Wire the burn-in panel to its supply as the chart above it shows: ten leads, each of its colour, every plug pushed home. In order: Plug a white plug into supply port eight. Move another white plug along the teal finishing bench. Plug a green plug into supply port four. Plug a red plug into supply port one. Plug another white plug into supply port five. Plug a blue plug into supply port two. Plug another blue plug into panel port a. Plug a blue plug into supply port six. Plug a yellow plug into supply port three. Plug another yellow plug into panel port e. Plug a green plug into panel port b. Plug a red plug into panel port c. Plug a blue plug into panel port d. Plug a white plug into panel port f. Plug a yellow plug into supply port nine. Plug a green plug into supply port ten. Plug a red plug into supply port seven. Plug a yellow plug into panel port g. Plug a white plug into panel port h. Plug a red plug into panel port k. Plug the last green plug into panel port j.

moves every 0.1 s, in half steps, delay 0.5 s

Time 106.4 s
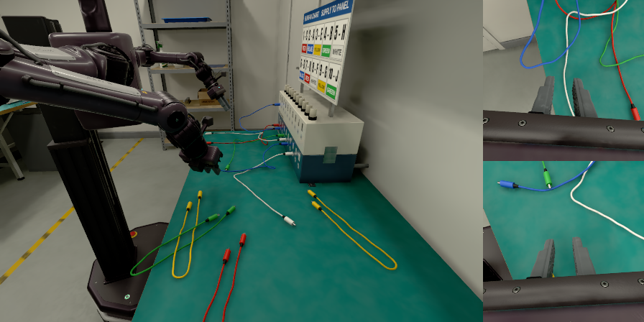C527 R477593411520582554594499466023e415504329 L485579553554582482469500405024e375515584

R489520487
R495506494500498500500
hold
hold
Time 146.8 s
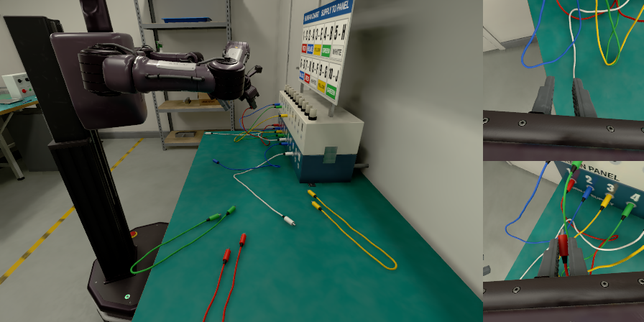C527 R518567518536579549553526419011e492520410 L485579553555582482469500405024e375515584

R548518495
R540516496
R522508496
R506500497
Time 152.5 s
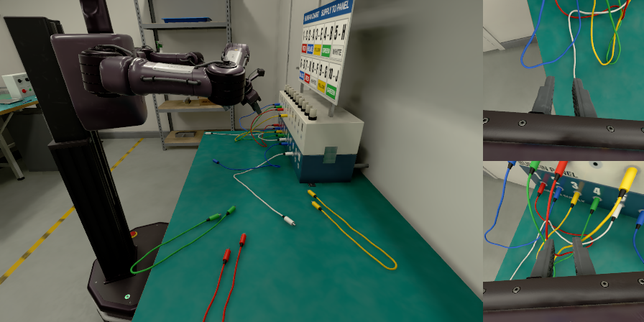C527 R517571501535580549559522423023e492524393 L485579553555582482468500405024e375516584

R434538440499428492500e475504448
R434538440499428490500
R432540440501428490500
R432544440501428492500
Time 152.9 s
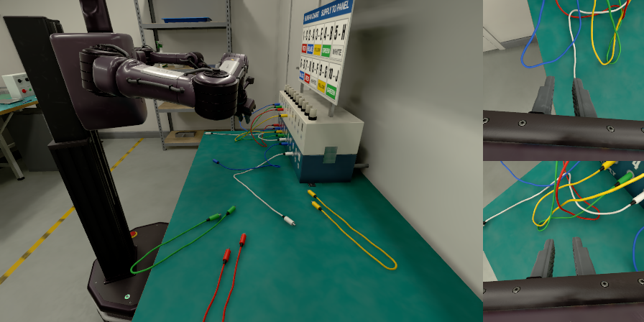C527 R504577490513581557590515458023e488525379 L485579553555582482469500405024e375515584

R438544444503432492500
R445544449503438492500
R458542464502456496500
R476536480502476498500
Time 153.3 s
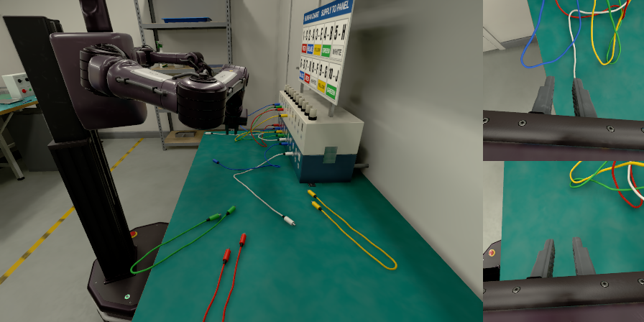C527 R487587476484582555598506518023e481526365 L485579553555582482469500405024e375515584

R491522491
R498508496500498500500
hold
hold
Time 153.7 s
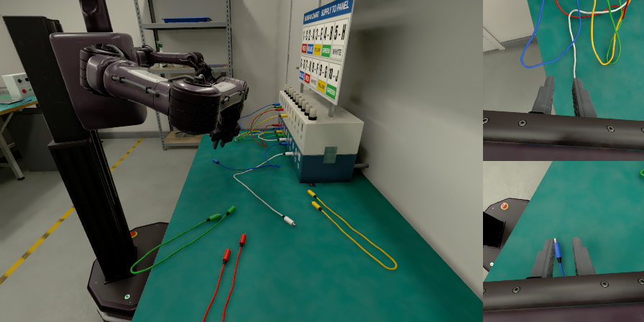C527 R476596465466582546581501559023e480528362 L485579553555582482469500405024e375515584

hold
hold
hold
R500498500
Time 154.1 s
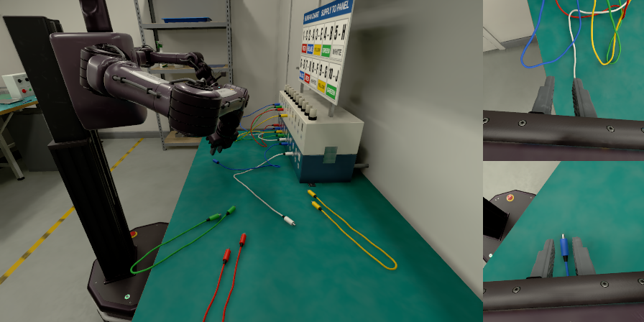C527 R475600464464582545578500562023e480529363 L485579553555582482469500405024e375515584

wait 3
R498512498500498500500
R496526498500496500500
R496532498500494500500
R496530498e505504510
R498530498
R498524498
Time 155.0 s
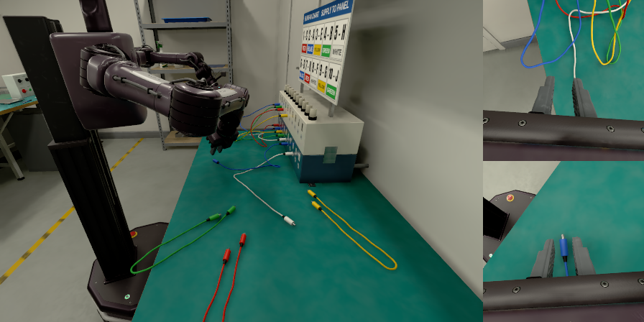C527 R475600465464582545578500562023e480529363 L485579553555582482469500405024e375515584

R498514498
hold
hold
R500498498500500498477
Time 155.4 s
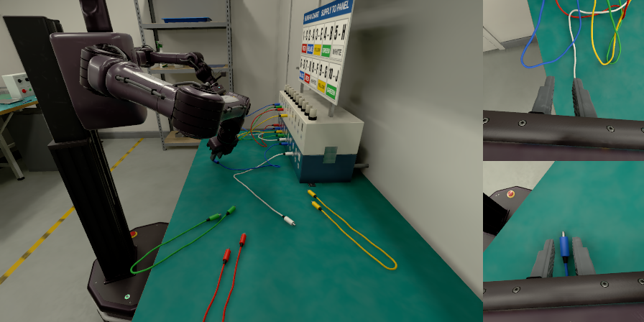C527 R474607464462582543576501565023e480530365 L485579553555582482469500405024e375515584

hold
hold
hold
hold
hold
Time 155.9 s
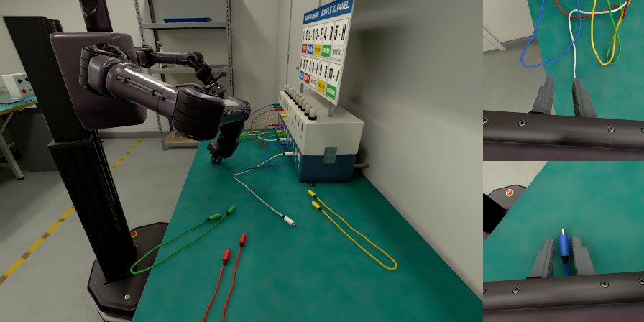C527 R474610464462582543576501565023e480532365 L485579553555582482469500405024e375515584

hold
hold
R498478500
R502454502500504500500
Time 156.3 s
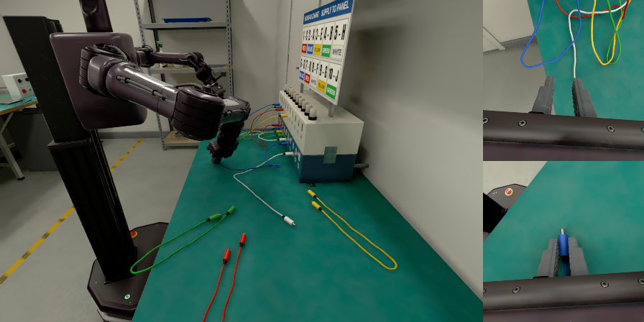C527 R475610464463582543576500565011e480531365 L485579553555582482469500405024e375515584

R513436507500514502500
R524424516498528504500
R538416524497544506500
R555412533497558508500
R560416541497566508500
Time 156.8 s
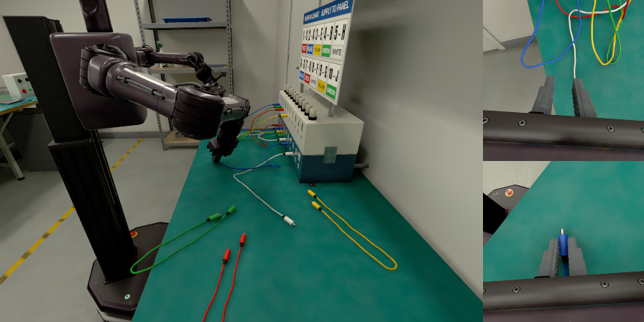C527 R475606465463582544576500564011e480531365 L485579553555582482469500405024e375515584

R562428544499570508500e514482517
R560448545499572510500e516484523
R558462545501574510500
R557468547503574510500
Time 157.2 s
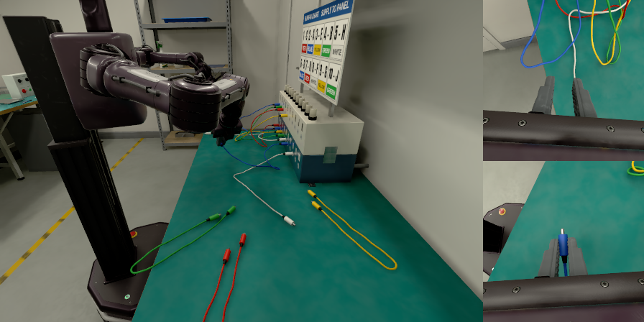C527 R482589469473582551591504542011e480526363 L485579553555582482469500405024e375515584

R557472547503574510500
R559476547505574508500
R559480547507574507500
R558480545507572507500
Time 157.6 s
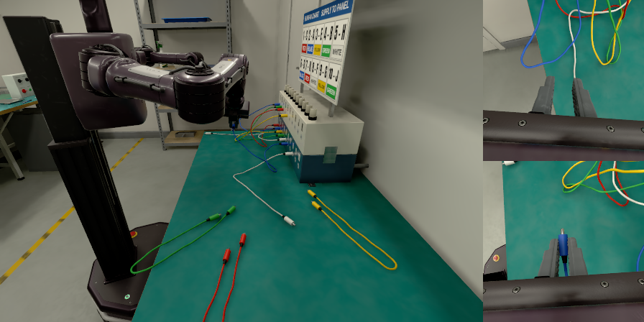C527 R497575480500582558598512482011e483522367 L485579553555582482469500405024e375515584

R558482545507572505500e523484594
R559486547508574503500e518480603
R556490545510572503500e510484604
R558496537508562501500
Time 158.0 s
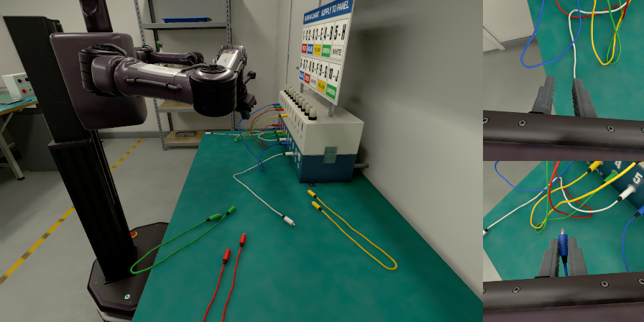C527 R511569491526581553572520434011e489522381 L485579553555582482469500405024e375515584

R559504529506552499500
R556512515504532500500
R553518505502514500500
R550520497502506500500
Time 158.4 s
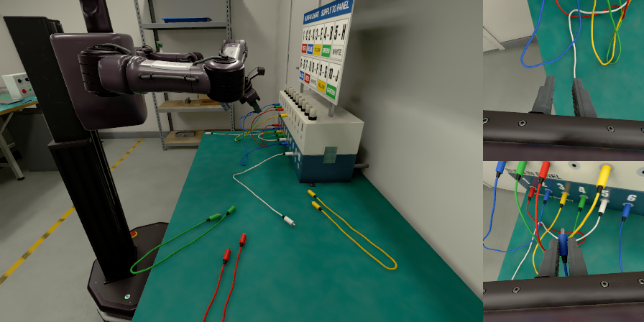C527 R522567500546579540533526409011e492520397 L485579553555582482469500405024e375516584

R540516496
R522508498
R506502497
hold
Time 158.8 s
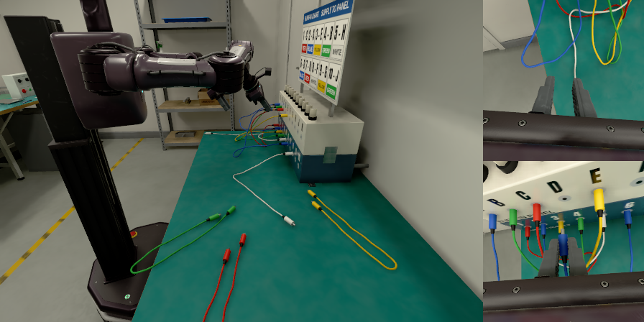C527 R535568507556578526502530405011e492518414 L485579554555582482469500405024e375515584

hold
hold
hold
hold
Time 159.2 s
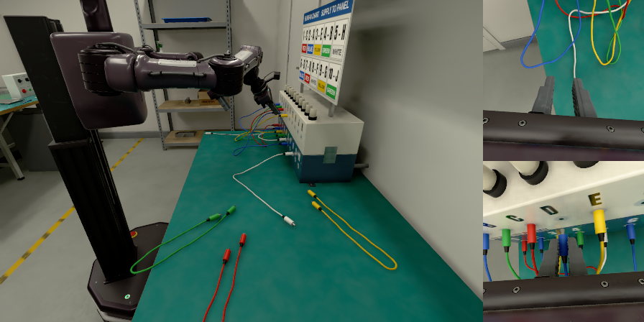C527 R542571507557578526501531405011e492519415 L485579553555582482469500405024e375515584

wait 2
R502498498
R508496497500498502500
R512496497
R514496497
R516498498
R516498498
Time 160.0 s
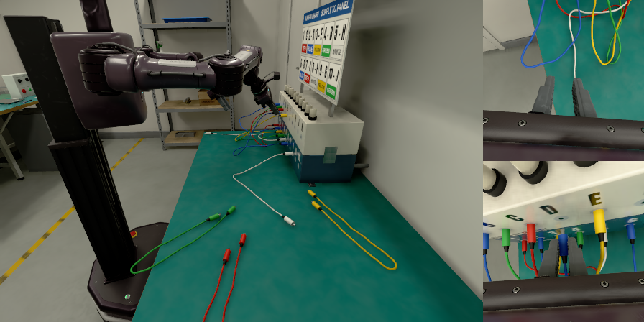C527 R543571506557578526501531405011e492519414 L485579553555582482469500405024e375515584

R516496497
R518496496
R520496498
R520496498
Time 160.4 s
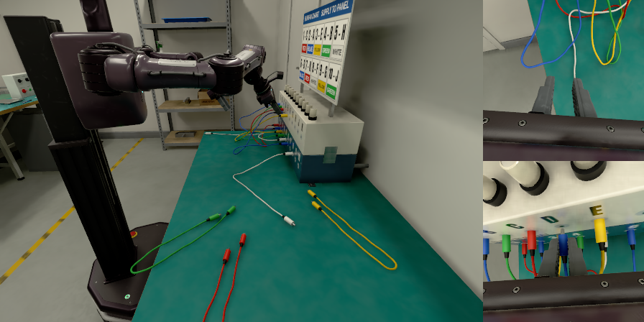C527 R545571506556579526501531405011e492519415 L485579553555582482469500405024e375515584

hold
R512496497502502496500
R502496496e502494498
R494498497
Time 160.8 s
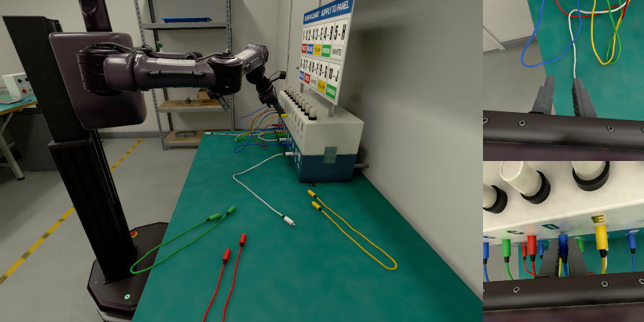C527 R547571506554580526502530405011e492519416 L484579553555582482469500405024e375515584

R492498497
hold
hold
hold
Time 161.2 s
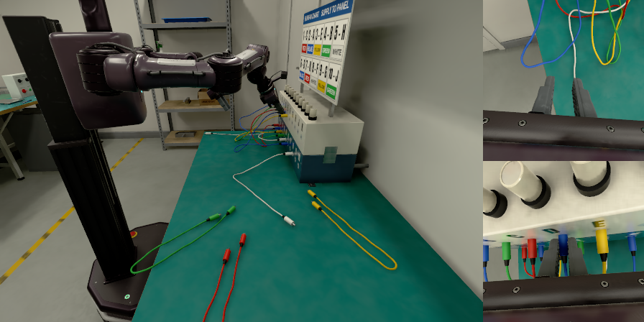C527 R548571507555579526501530405011e492518416 L485579553555582482469500405024e375515584

R492498497500500500513
hold
hold
hold
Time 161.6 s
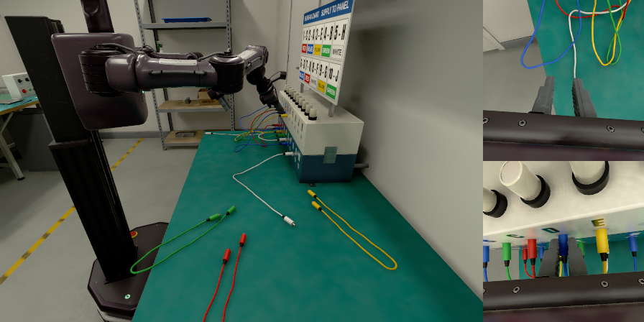C527 R548571507556578526501531405011e492518415 L485579553555582482468500405024e375515584

hold
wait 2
R498498496
hold
hold
